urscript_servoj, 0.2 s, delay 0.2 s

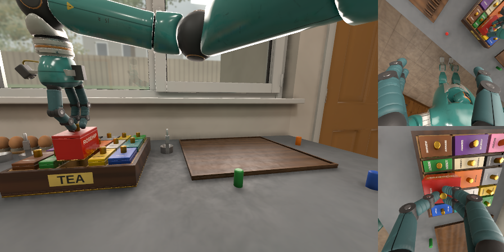R joints 109 45 -68 79 -97 98 -85, 600 -115 154, 13 -10 -99, 77 -62 17, 3, tips 0 -10 145, 12 10 146, -12 10 146. L joints 142 58 -75 75 -61 115 -34, 486 145 416, 0 0 -100, 0 -100 0, 126, tips 0 75 145, 12 -74 147, -12 -74 147. Torso joints 415. Base. Head -46 9. Camera 165 -67 203, 69 -71 -16, -72 -70 0
servoj([1.9099, 0.7903, -1.1823, 1.3717, -1.6918, 1.7077, -1.4787]) # right
rq_move(249) # right
set_thumb([0.000, -0.010, 0.145]) # right
set_index([0.012, 0.010, 0.146]) # right
set_middle([-0.012, 0.010, 0.146]) # right
servoj([2.4767, 1.0054, -1.3171, 1.3061, -1.0734, 2.0127, -0.5933]) # left
rq_move(0) # left
set_thumb([0.000, 0.075, 0.145]) # left
set_index([0.012, -0.074, 0.147]) # left
set_middle([-0.012, -0.074, 0.147]) # left
set_torso([0.415])
set_base([0.000, 0.000, 0.0000])
set_head([-0.8014, 0.1613])

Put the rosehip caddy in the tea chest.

servoj([1.8786, 0.7879, -1.1934, 1.3888, -1.7112, 1.6772, -1.4651]) # right
rq_move(255) # right
set_thumb([0.000, 0.000, 0.140]) # right
set_index([0.012, 0.002, 0.143]) # right
set_middle([-0.012, 0.002, 0.143]) # right
